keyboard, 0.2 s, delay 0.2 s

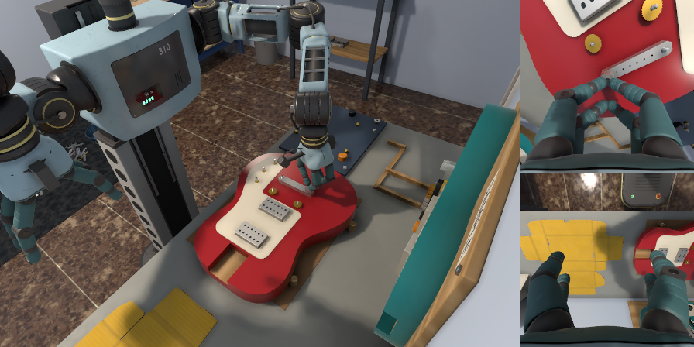R -305 363 297, 0 100 0, 60 0 80, 112, tips 19 -66 131, 19 66 131, -19 66 131, -19 -66 131. L 94 602 567, 8 100 3, -41 1 91, 2, tips 18 10 130, 19 -9 131, -19 -5 130, -19 6 130. Base. Camera 684, -5 71 71, 100 7 0

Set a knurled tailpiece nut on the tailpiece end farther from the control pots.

L> e1 x2
